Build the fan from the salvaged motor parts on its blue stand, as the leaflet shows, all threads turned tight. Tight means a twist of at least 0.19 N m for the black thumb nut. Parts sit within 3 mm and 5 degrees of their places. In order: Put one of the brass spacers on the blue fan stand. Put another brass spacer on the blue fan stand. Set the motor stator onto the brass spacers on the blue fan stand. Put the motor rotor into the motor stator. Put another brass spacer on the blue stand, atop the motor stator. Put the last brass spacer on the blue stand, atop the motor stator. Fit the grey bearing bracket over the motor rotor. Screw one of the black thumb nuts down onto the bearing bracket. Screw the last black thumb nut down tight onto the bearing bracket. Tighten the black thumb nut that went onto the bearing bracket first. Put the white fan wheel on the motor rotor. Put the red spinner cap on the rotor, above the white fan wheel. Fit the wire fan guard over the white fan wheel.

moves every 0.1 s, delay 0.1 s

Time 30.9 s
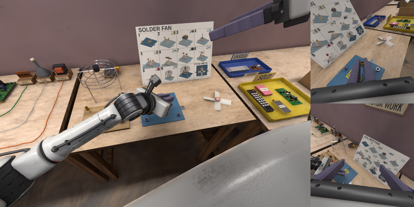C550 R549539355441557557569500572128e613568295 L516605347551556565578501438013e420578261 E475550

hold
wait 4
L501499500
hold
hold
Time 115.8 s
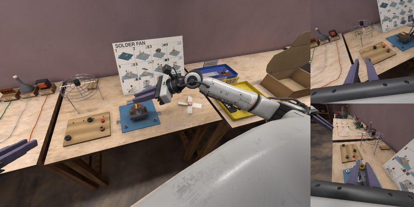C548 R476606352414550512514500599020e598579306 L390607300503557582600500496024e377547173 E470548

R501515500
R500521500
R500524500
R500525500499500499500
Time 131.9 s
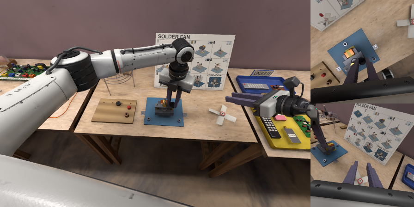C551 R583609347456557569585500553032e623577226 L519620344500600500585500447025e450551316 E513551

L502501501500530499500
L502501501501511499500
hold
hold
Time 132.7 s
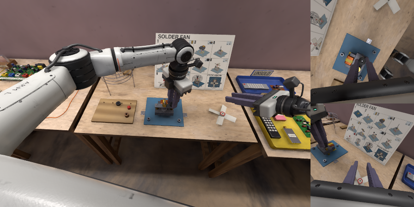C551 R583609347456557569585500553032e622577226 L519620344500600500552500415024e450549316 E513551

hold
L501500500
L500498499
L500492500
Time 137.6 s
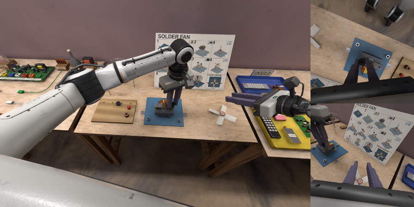C551 R583609347456557569585500553032e622577226 L520621344500600500407500463024e452561313 E513551

L501500500500554500500
L501500500500554500500
L501500500500554500500
L501500500500554499500e497492503
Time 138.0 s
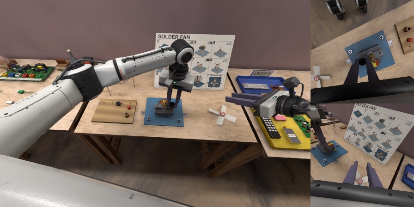C551 R583609347456557569585500553032e622577226 L520621344500600500414500551024e451557314 E513551

L501500500500554499500
L501499500500554500500
L501499500500553500500
L501499500500553499500
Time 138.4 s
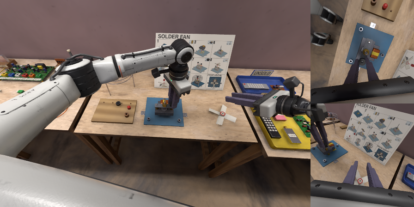C551 R583609347456557569585500553032e623577226 L520621344500600500468500595024e451555315 E513551

L501499500500554499500
L501499500500554500500e499494501
L501499500500554500500
L501499500500554500500
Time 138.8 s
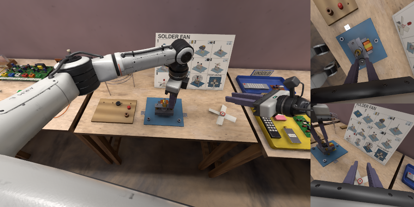C551 R583609347456557569585500553032e623576226 L520621344500600500546500589024e451553315 E513551

L501499500500554500500
L501499500500554500500e499493501
L501499500500554500500
L500499500500554500500
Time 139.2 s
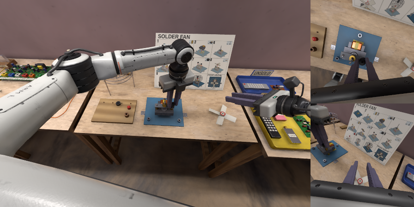C551 R583609347456557569585500553032e623577226 L520621344500600500596500527024e450551315 E513551

L501499500500554500500
L501499500500554500500
L501499500500554499500e498495501
L501499500500550499500
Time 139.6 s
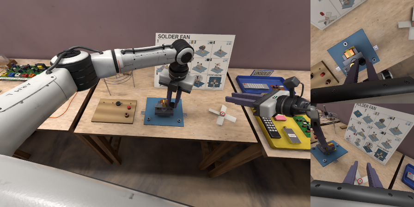C551 R583609347456557569585500553032e622577226 L520621344500600500586500449024e450550316 E513551

L500499500500531500500
L500499500500511500500
hold
hold
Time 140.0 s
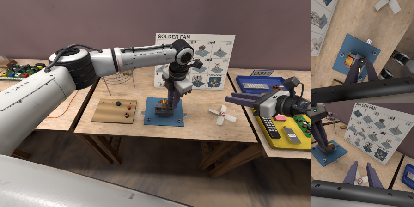C551 R583609347456557569585500553032e622577226 L520621344500600500553500415024e450549316 E513551

L501499500500500500510
L501499500500500500506
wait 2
L499500500
hold
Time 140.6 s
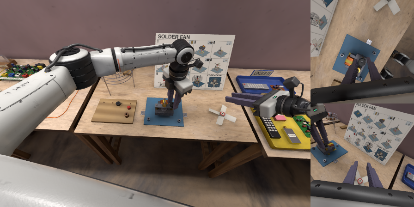C551 R583609347456557569585500553032e622577226 L520621344500600500552500415030e450549316 E513551

L499496500
L500488500
L500486500500488500500
L500493500500467500500
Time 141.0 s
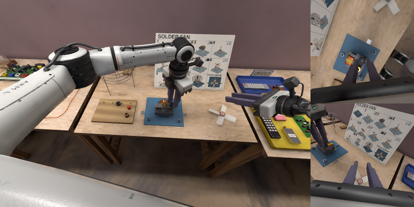C551 R583609347456557569585500553032e622577226 L520619344500600500552500415030e450548316 E513551

L500499500500452500500e500500500
L500500500500447500500
L500500500500446500500
L500501500500446500500
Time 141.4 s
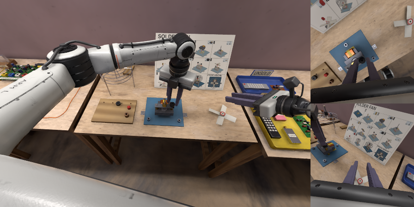C551 R583609347456557569585500553032e622577226 L520616344500600500596500471030e450548316 E513551

L500500500500446500500e500501500
L500500500500446500500
L500500500500446500500
L500500499500446500500
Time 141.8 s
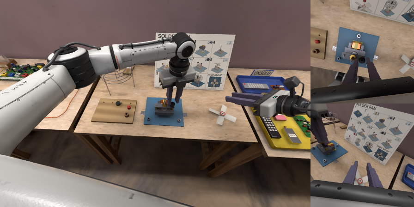C551 R583608347456557569585500553032e622576226 L520616345500600500591500541030e450549316 E513551

L500500500500446500500
L500500500500446500500e500503499
L500500500500446500500
L500500500499447500500
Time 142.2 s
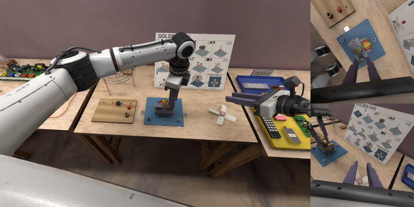C551 R583608347456557569585500553032e622576226 L520616344500600500533500595030e450551316 E513551

L500500500499447500500e501503499
L500500500500446500500
L500500500500446500500
L500500500500446500500
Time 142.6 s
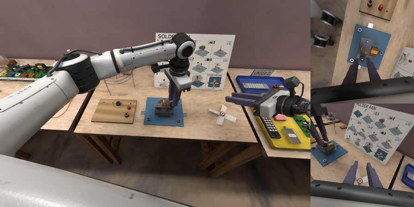C551 R583609347456557569585500553032e622577226 L520616344500600500454500589030e450553315 E513551

L500501500500446500500e500504499
L500500500500446500500
L499500500500446500500
L500500500500447500500
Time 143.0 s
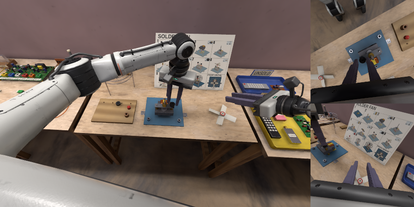C551 R583609347456557569585500553032e622577226 L520616344500600500402500518030e451556314 E513551

L500500500499447500500e502503499
L500500500499446500500
L500500500500446500500
L500500499500446500500
